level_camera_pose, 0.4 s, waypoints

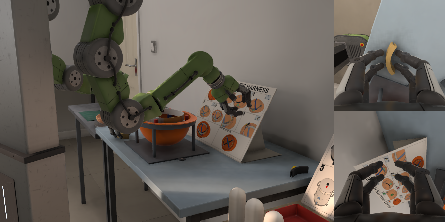R 261 259 1227, 63 64 43, -71 71 -1, 25, tips 18 -21 146, 18 20 146, -18 20 147, -18 -20 147. L -216 455 1563, 0 100 0, 63 0 77, 23, tips 19 20 147, 18 -19 147, -18 -20 147, -18 20 147. Base. Camera 1293, 0 22 98, 100 2 0
R565565557563564543429571499025t500500500i500500500m500500500r500500500 L446614641500600500563500577023t500500500i500500500m500500500r500500500 B500500500

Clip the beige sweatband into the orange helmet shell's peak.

Rm500501500 L446614641500600500563500577007t500491500i500510500m500508500r500491500
